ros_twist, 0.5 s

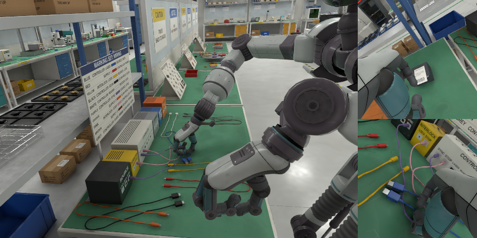R 645 -217 0, 0 0 -100, 91 41 0, 0, tips 24 45 133, 27 74 135, 9 54 93. L 467 494 309, 1 1 -100, -98 -18 -1, 10, tips 24 -37 133, 26 -80 135, 9 -54 93. Base. Camera 495 863 675, 14 -90 -40, -99 -14 -5

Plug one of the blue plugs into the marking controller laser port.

right_twist: {linear: {x: 0.000, y: 0.000, z: 0.000}, angular: {x: 0.00, y: 0.00, z: 0.00}}
right_gripper: {position: 0.000}
right_thumb: {thumb_x: -0.001, thumb_y: 0.010, thumb_z: 0.000}
right_index: {index_x: 0.002, index_y: -0.013, index_z: 0.002}
right_middle: {middle_x: 0.000, middle_y: 0.000, middle_z: 0.000}
left_twist: {linear: {x: 0.000, y: 0.000, z: 0.000}, angular: {x: 0.00, y: 0.00, z: 0.00}}
left_gripper: {position: 0.009}
left_thumb: {thumb_x: 0.000, thumb_y: 0.000, thumb_z: 0.000}
left_index: {index_x: 0.000, index_y: 0.000, index_z: 0.000}
left_middle: {middle_x: 0.000, middle_y: 0.000, middle_z: 0.000}
cmd_vel: {linear: {x: 0.000, y: 0.000}, angular: {z: 0.000}}
